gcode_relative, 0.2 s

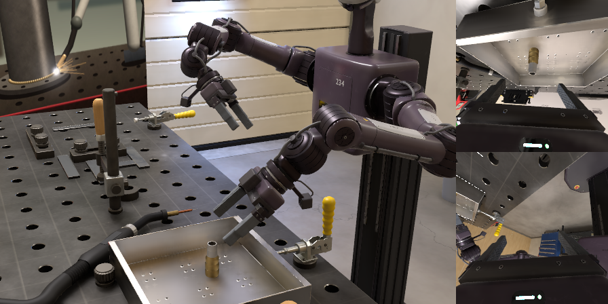R 468 71 194, -36 64 -68, -68 -68 -27, 110. L 676 427 120, 72 -19 -67, 25 97 0, 110. Camera 1109 1347 647, -40 -85 -35, -91 42 1

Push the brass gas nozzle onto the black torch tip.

T2 G91 G1 X3.4 Y-1.3 Z-8.9 A0.0 B0.0 C0.0 S70.0
